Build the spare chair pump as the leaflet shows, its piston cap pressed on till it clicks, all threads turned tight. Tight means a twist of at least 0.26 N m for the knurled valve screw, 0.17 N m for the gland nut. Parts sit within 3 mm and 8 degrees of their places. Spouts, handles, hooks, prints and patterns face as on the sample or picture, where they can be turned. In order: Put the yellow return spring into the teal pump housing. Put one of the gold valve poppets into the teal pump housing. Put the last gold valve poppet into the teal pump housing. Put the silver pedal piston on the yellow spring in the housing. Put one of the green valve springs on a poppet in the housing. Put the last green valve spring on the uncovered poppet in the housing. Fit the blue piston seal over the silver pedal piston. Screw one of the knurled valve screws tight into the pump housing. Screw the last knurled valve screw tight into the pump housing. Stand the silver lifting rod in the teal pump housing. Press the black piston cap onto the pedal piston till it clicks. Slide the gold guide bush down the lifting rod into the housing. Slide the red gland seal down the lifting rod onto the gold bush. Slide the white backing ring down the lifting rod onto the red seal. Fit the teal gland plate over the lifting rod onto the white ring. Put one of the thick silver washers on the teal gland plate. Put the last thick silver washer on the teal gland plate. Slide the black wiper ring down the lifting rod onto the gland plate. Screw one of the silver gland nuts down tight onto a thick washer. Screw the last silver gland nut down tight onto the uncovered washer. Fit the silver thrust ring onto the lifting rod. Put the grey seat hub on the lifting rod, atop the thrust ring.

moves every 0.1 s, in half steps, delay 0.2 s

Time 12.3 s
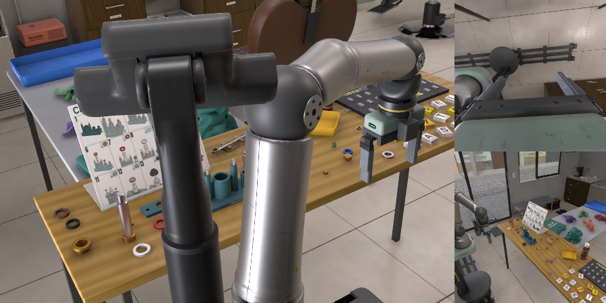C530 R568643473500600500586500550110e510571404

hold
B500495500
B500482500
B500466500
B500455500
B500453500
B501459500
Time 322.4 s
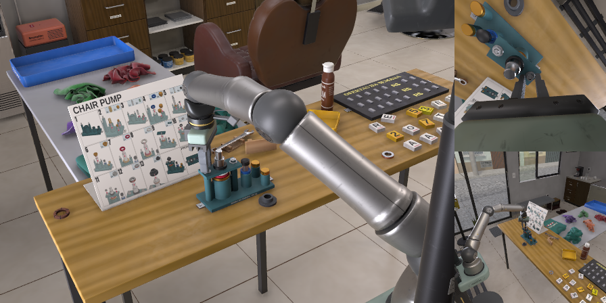C530 R471684549500600500487500401020e514609470

R501498501500392500500e516488510
R500500500500392500500
R500500500500392500500
R500500500500390500500
R500500500500390500500
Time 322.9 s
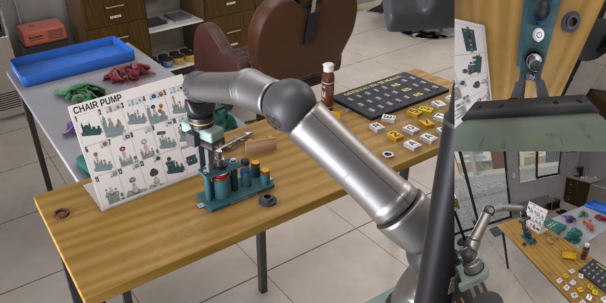C530 R471684548500600500579500438020e519605474

R500500500500392500500
R500498500500392500500
R500500500500392500500
R500500500500392500500
R500500500500392500500
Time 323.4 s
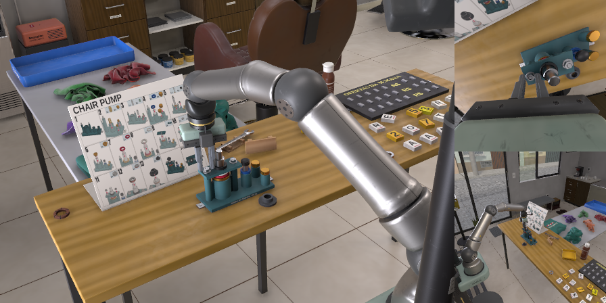C530 R471684548499600500593500537020e525602479

R500500500500392500500e513498512
R500500500500390500500
R499500499500390500500
R501500501500396500500
R500500500500414500500
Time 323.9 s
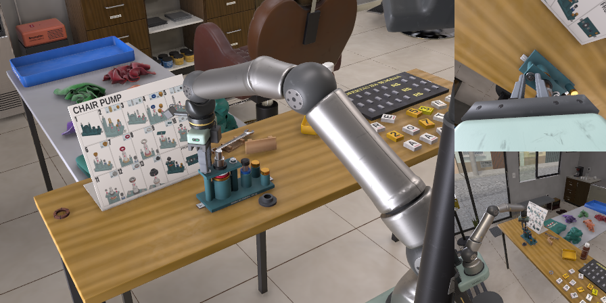C530 R471684548499600500515500599020e530601483

R500502500500436500500
R500508500500464500500
R500512500
hold
hold
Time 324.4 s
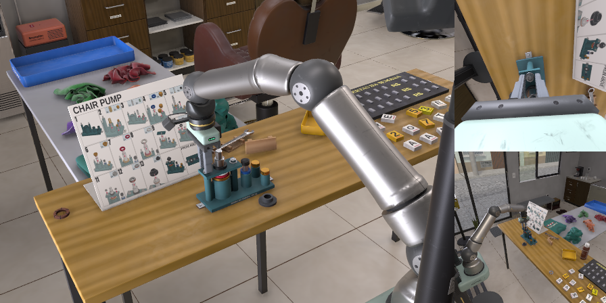C530 R471685549500600500456500590020e533601487

R500500500500500500480
hold
hold
hold
R500500500500504500500
R500500500500526500500
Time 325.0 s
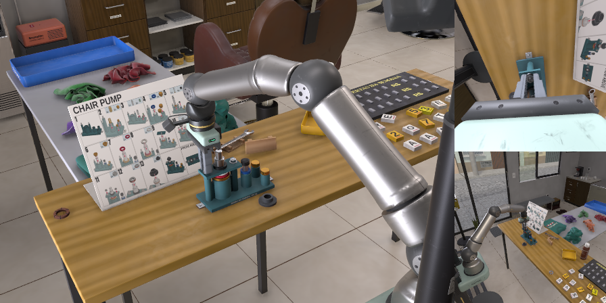C530 R471685548500600500456500590013e533602487

R500500500500552500500
R500500500500578500500
R500500500500598500500
R500500500500606500500
R500500500500608500500
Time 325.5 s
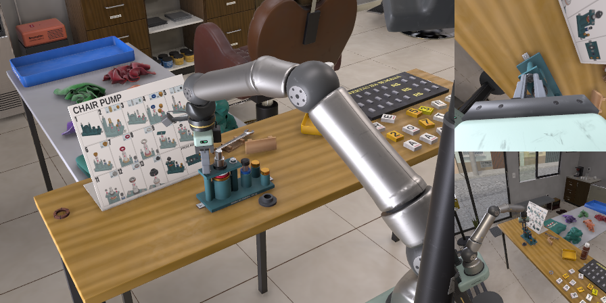C530 R471686549499600500502500600013e531602485

R500500500500608500500e478504476
R500500500500608500500
R500500500500608500500
R500500500500608500500
R499500499500608500500
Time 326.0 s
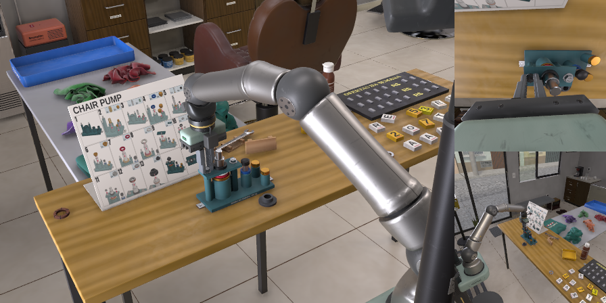C530 R471686549499600500587501550013e526603480

R499500499500608500500
R499500499500610500500
R499500499500610500500
R499500499500608500500
R499500499500608500500e477514481
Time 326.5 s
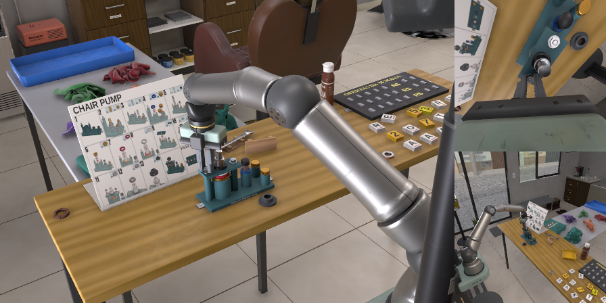C530 R472686549500600501587501450013e521604476

R499500499499608501500
R499500499500608500500
R499500499500608500500
R499500499500604500500
R499500499500588500500
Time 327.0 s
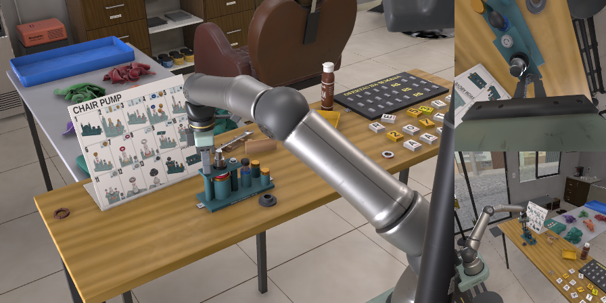C530 R472686549500600500502500400013e515608471

R499500499500564500500
R497500500501536501500
hold
hold
R497500500500498500510
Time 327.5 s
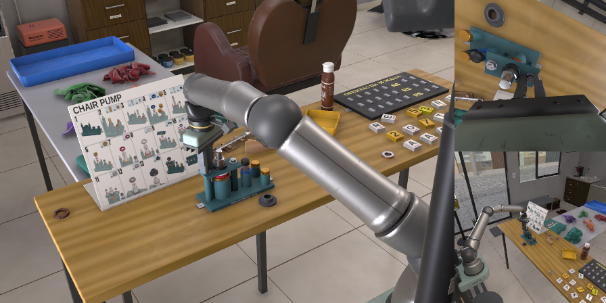C530 R472686548500600500444500417013e512611469

R497500500500498500507
hold
hold
R503500500
R503494500
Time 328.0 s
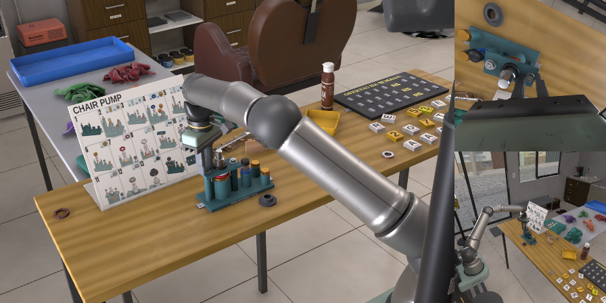C530 R471686548500600500444500417020e512611469

R501486501500496500500
R499490501500478500500e501498499
R500496500500454500500e504496501
R500500500500426500500
R501500501500406500500
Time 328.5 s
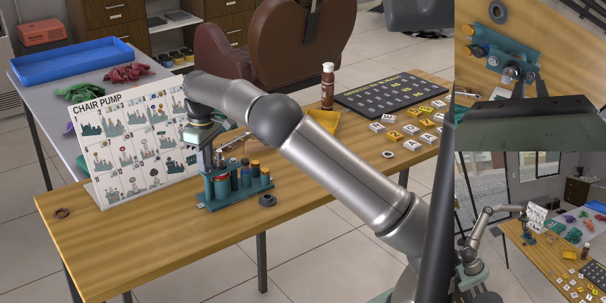C530 R471684548500600501454500411020e512610469

R500500500500398500500
R500500500500396500500
R500500500500394500500
R500500500500394500500
R500500500500394500500
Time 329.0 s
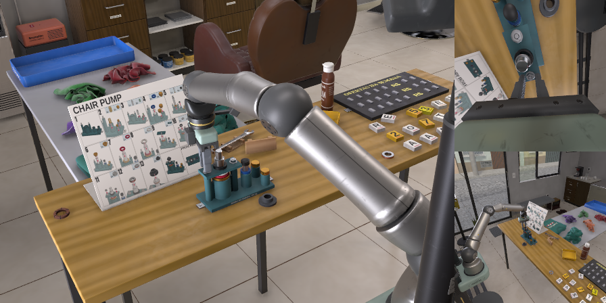C530 R471684549500600500542501409020e517606472

R500498500500394500500e514492511
R500500500500396500500
R500500500500396500500
R501500501500394500500
R500500500500394500500
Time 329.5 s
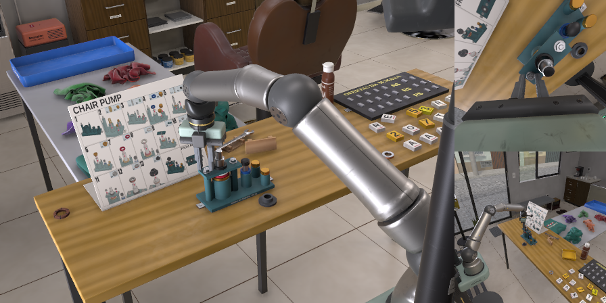C530 R471684548499600500599501488020e522604476

R499500499500396500500
R500500500500396500500
R500500500501394499500
R500500500501394499500
R500500500500396500500
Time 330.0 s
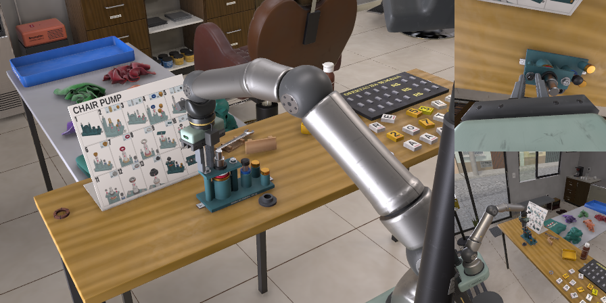C530 R471684549499600500563500577020e527602481

R501500501500394500500
R500500500500394500500e513500512
R499500499500396500500
R500500500500396500500
R501500501500394500500
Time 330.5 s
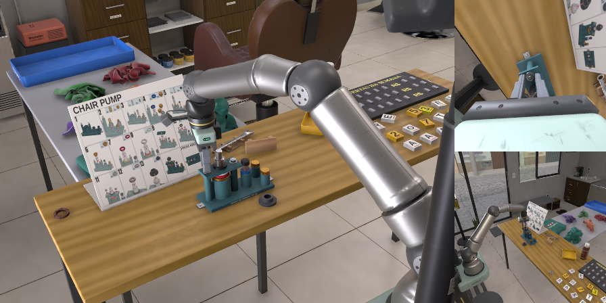C530 R471684548500600500468500595020e532601485

R500500500500394500500
R500502500500398500500
R500502500500418500500
R500502500500442500500
R500506500500468500500
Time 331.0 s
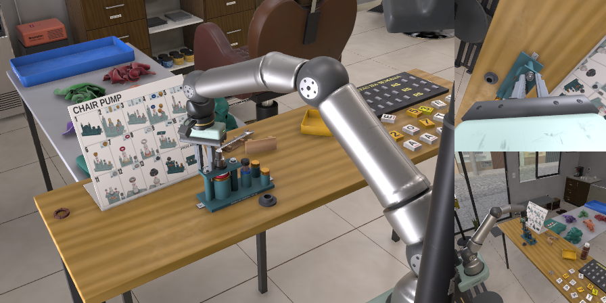C530 R471684549500600500404500527020e537602490

R500512500
R500510500
hold
hold
R500500500500500500480
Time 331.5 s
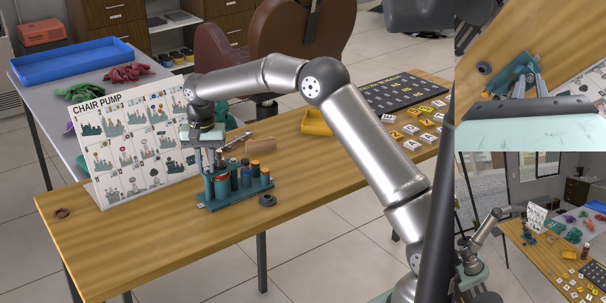C530 R471686548500600500400500507020e538602492

hold
hold
hold
R500500500500506500500
R500500500500532500500
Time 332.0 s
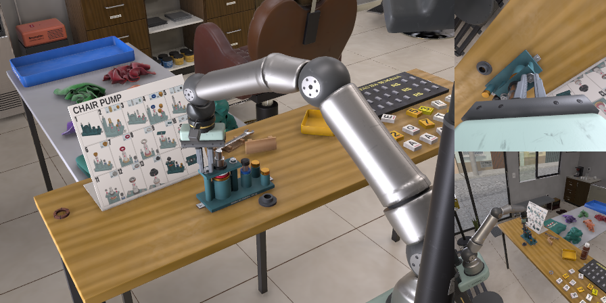C530 R471686548500600500400500507013e538602492

R500500500500562500500
R500500500500586500500
R500500500500602500500
R500500500500608500500e478498476
R500500500500608500500
